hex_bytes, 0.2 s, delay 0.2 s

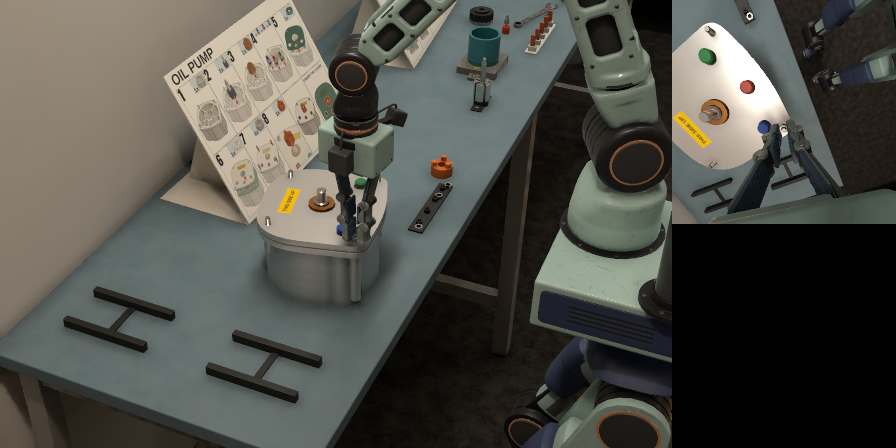R 21 944 1287, 0 100 0, 84 0 -55, 12. Base. Camera 1101, -1 59 81, 100 1 0

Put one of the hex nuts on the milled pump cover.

7FE7FB801803801D6FF32800800800
